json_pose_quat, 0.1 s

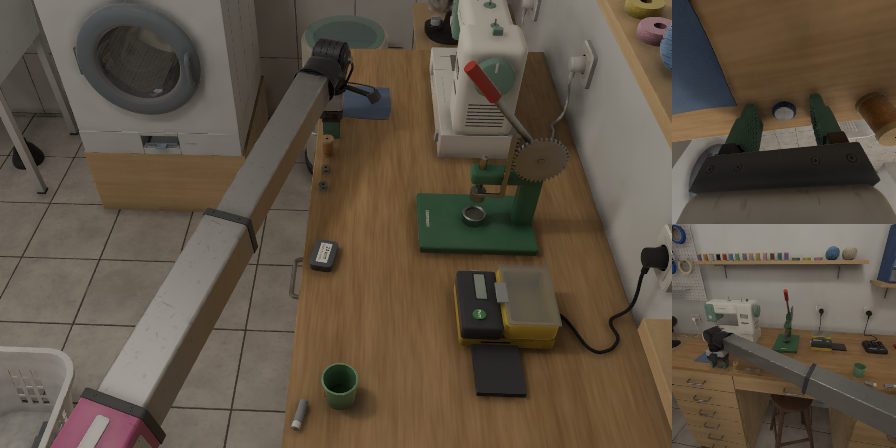R 1120 -379 913, 0 0 -100, -100 0 0, 60. Camera -156 -460 1847, 71 4 -70, 5 -100 -1
{"arm": {"position": [1.120, -0.379, 0.913], "rotation": [0.001, -0.708, 0.706, 0.000], "gripper": 0.060}}

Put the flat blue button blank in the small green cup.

{"arm": {"position": [1.120, -0.379, 0.914], "rotation": [0.003, -0.708, 0.706, 0.002], "gripper": 0.021}}
